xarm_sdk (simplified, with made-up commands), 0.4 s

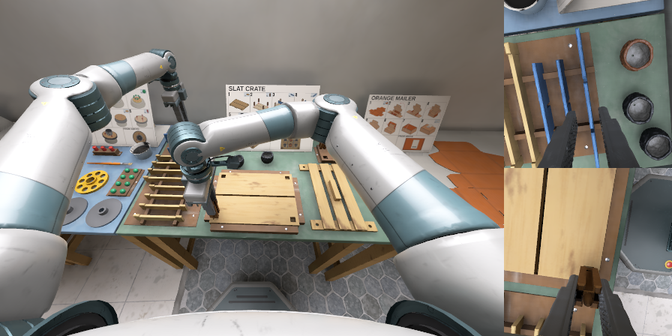R 393 127 101, 0 -1 -100, -100 3 0, 27. L 810 317 123, 0 0 -100, 100 -3 0, 30. Base. Head 0 49. Camera 135 2 583, 66 0 -75, 0 -100 0
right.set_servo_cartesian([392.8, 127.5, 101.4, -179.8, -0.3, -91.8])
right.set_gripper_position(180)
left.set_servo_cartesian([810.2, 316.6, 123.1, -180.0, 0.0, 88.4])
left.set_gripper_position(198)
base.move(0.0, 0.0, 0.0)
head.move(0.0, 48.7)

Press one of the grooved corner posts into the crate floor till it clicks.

right.set_servo_cartesian([392.9, 127.4, 95.0, -180.4, 0.1, -91.8])
right.set_gripper_position(0)
left.set_servo_cartesian([810.2, 316.7, 123.0, -180.0, -0.1, 88.4])
